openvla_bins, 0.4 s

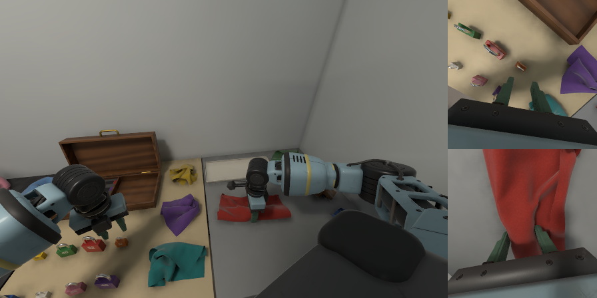R 109 245 645, 0 83 56, -5 -56 83, 51. L -320 239 488, -6 78 62, 85 -29 44, 36. Base. Head -31 34. Camera 1401, 0 -82 -57

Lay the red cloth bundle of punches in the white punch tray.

128 128 128 128 128 128 109 128 128 128 128 128 128 84 128 128 128 128 128
